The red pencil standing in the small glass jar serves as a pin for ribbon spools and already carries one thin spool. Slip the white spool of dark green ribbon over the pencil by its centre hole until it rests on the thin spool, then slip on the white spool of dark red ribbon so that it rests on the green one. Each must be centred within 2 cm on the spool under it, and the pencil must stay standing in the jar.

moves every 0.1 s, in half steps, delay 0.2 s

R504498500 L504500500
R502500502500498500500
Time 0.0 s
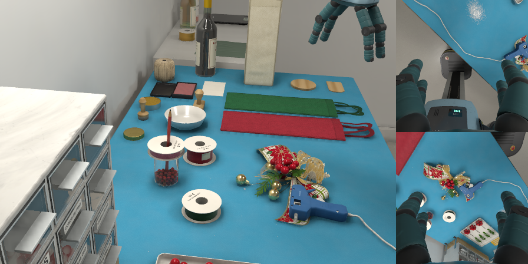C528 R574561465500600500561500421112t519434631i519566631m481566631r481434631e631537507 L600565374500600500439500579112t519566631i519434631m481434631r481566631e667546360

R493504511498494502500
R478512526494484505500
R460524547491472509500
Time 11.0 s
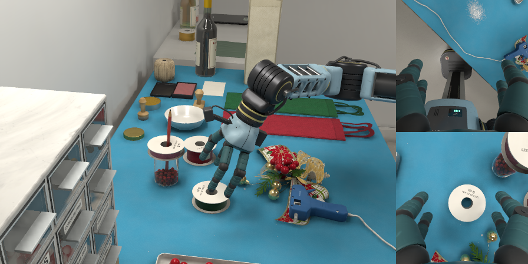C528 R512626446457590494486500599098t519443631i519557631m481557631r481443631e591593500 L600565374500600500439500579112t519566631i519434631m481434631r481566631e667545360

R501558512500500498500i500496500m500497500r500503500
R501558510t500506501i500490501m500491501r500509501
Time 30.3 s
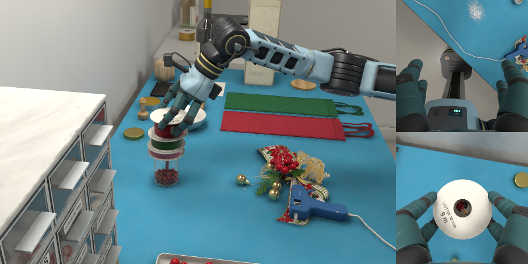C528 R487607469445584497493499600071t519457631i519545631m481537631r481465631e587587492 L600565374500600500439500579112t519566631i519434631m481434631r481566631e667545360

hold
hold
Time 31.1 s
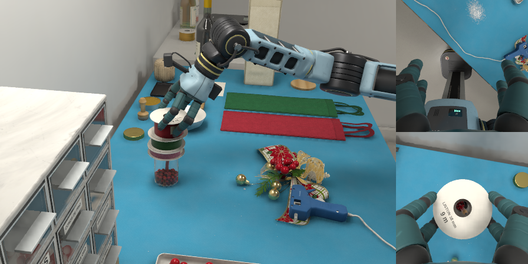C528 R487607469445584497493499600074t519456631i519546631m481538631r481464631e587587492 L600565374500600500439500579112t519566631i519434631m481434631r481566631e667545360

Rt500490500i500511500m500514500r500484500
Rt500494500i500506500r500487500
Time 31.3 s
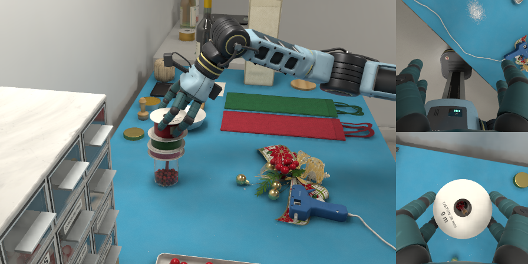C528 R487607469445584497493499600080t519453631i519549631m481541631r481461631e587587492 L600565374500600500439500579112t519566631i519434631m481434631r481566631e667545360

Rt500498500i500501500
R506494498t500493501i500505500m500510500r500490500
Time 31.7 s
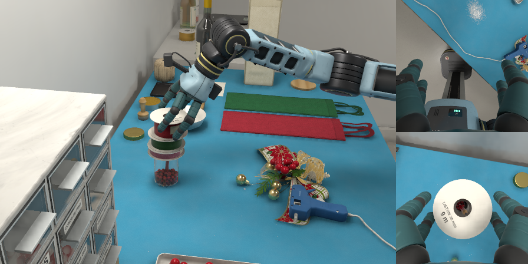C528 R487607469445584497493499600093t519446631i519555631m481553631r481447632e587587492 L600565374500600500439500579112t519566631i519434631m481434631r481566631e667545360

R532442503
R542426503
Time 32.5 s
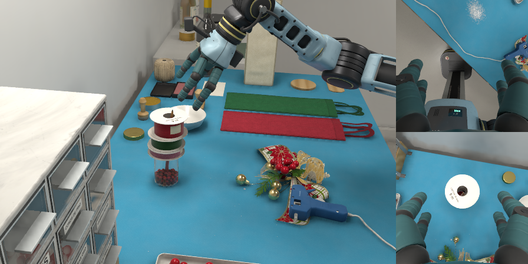C528 R499585470445583497493499600105t518440631i519561631m481561631r481440631e589582496 L600565374500600500439500579112t519566631i519434631m481434631r481566631e667545360

R516474499
hold
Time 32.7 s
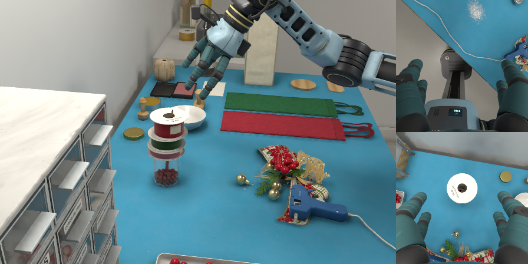C528 R501581470445583497493499600105t518440631i519561631m481561631r481440631e589580496 L600565374500600500439500579112t519566631i519434631m481434631r481566631e667545360

hold
hold
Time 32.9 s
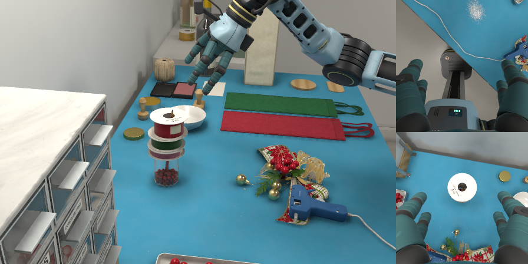C528 R502580470445583497493499600105t518440631i519561631m481561631r481440631e588580495 L600565374500600500439500579112t519566631i519434631m481434631r481566631e667545360

hold
hold
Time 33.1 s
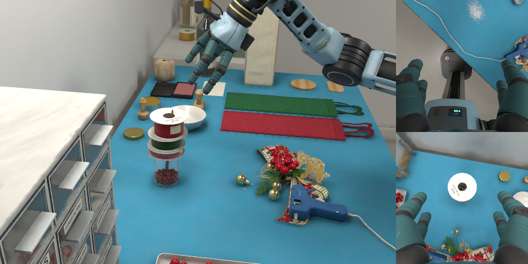C528 R502580470445583497493499600105t518440631i519561631m481561631r481440631e588580495 L600565374500600500439500579112t519566631i519434631m481434631r481566631e667545360

hold
hold
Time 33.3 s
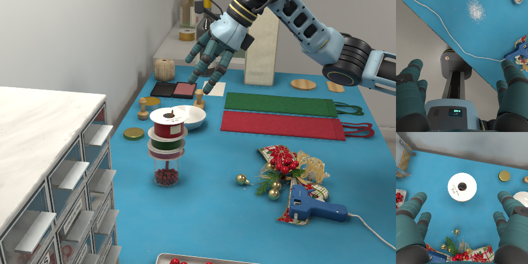C528 R502580470445584497493499600105t518440631i519561631m481561631r481440631e588580495 L600565374500600500439500579112t519566631i519434631m481434631r481566631e667545360

hold
hold
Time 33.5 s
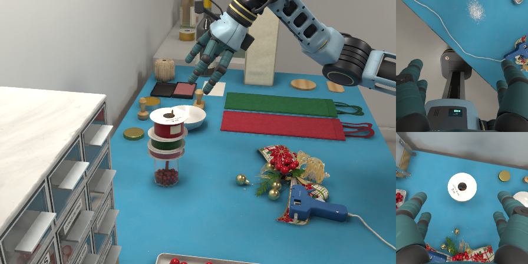C528 R502580470445584497493499600105t518440631i519561631m481561631r481440631e588580495 L600565374500600500439500579112t519566631i519434631m481434631r481566631e667545360

hold
hold
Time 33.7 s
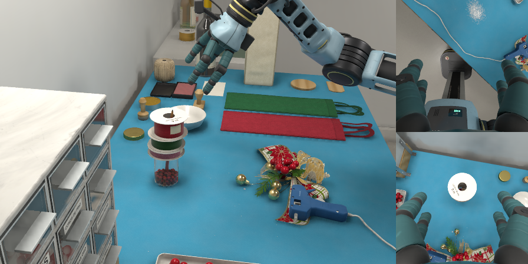C528 R502580470445584497493499600105t518440631i519561631m481561631r481440631e588580495 L600565374500600500439500579112t519566631i519434631m481434631r481566631e667545360

hold
hold
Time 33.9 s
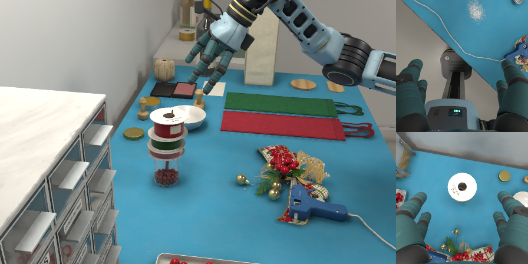C528 R502580470445584497493499600105t518440631i519561631m481561631r481440631e588580495 L600565374500600500439500579112t519566631i519434631m481434631r481566631e667545360

hold
hold
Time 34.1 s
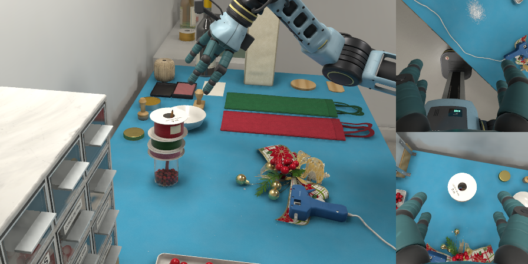C528 R502580470445584497493499600105t518440631i519561631m481561631r481440631e588580495 L600565374500600500439500579112t519566631i519434631m481434631r481566631e667545360

hold
hold
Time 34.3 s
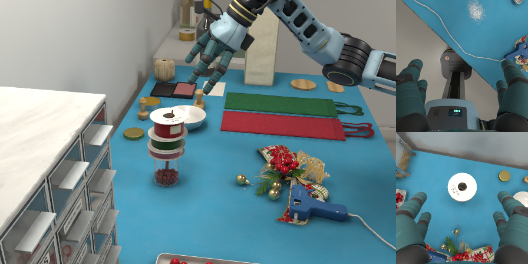C528 R502580470445584497493499600105t518440631i519561631m481561631r481440631e588580495 L600565374500600500439500579112t519566631i519434631m481434631r481566631e667545360

hold
hold
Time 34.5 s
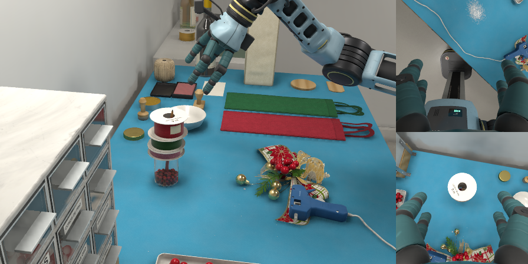C528 R502580470445584497493499600105t518440631i519561631m481561631r481440631e588580495 L600565374500600500439500579112t519566631i519434631m481434631r481566631e667545360

hold
hold
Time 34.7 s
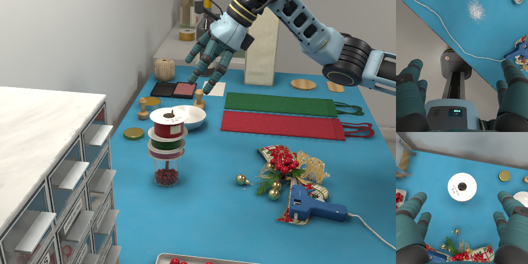C528 R502580470445584497493499600105t518440631i519561631m481561631r481440631e588580495 L600565374500600500439500579112t519566631i519434631m481434631r481566631e667545360

hold
hold
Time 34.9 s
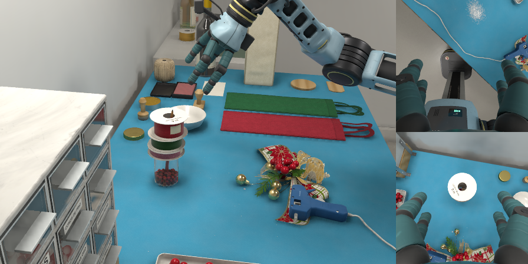C528 R502580470445584497493499600105t518440631i519561631m481561631r481440631e588580495 L600565374500600500439500579112t519566631i519434631m481434631r481566631e667545360

hold
hold
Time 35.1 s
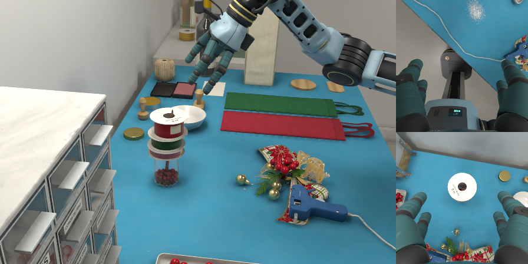C528 R502580470445584497493499600105t518440631i519561631m481561631r481440631e588580495 L600565374500600500439500579112t519566631i519434631m481434631r481566631e667545360

hold
hold
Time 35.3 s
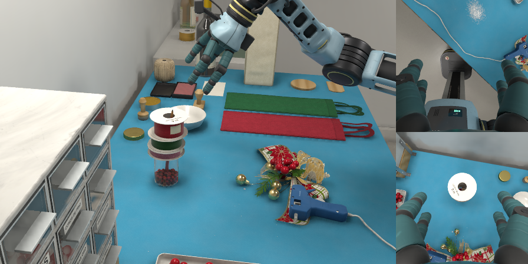C528 R502580470445584497493499600105t518440631i519561631m481561631r481440631e588580495 L600565374500600500439500579112t519566631i519434631m481434631r481566631e667545360

hold
hold
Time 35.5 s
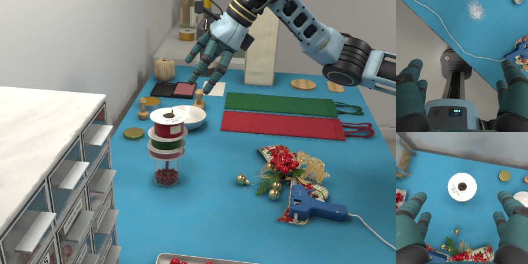C528 R502580470445584497493499600105t518440631i519561631m481561631r481440631e588580495 L600565374500600500439500579112t519566631i519434631m481434631r481566631e667545360

hold
hold
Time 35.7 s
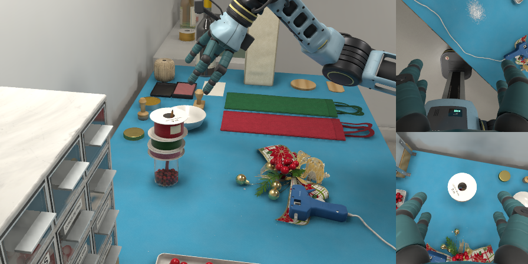C528 R502580470445584497493499600105t518440631i519561631m481561631r481440631e588580495 L600565374500600500439500579112t519566631i519434631m481434631r481566631e667545360

done
